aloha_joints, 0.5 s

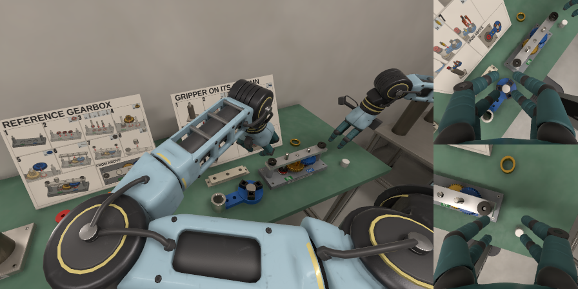R joints 65 67 -68 129 -104 82 -46, 416 -202 126, 19 14 -97, 28 -96 -9, 49, tips 19 -33 131, 19 33 131, -19 33 131, -19 -33 131. L joints 88 69 -80 131 -91 68 -79, 427 141 208, 30 -38 -88, -79 -61 0, 20, tips 18 18 131, 19 -18 131, -19 -17 131, -19 18 131. Torso joints 656. Base. Camera 71 406 588, 70 -27 -66, -38 -93 -3
[1.531, 1.198, -1.394, 2.292, -1.590, 1.188, -1.375, 0.18, 0.018, 0.018, 0.131, 0.019, -0.018, 0.131, -0.019, -0.017, 0.131, -0.019, 0.018, 0.131, 1.127, 1.175, -1.181, 2.247, -1.810, 1.432, -0.810, 0.44, 0.019, -0.033, 0.131, 0.019, 0.033, 0.131, -0.019, 0.033, 0.131, -0.019, -0.033, 0.131, 0.656, 0.000, 0.000, 0.000]

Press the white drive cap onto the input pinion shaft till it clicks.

[1.531, 1.197, -1.395, 2.292, -1.592, 1.190, -1.374, 0.18, 0.018, 0.018, 0.131, 0.019, -0.018, 0.131, -0.019, -0.018, 0.131, -0.019, 0.018, 0.131, 0.998, 1.421, -1.204, 2.320, -1.784, 1.104, -1.360, 0.44, 0.019, -0.033, 0.131, 0.019, 0.033, 0.131, -0.019, 0.033, 0.131, -0.019, -0.033, 0.131, 0.656, 0.000, 0.000, 0.000]
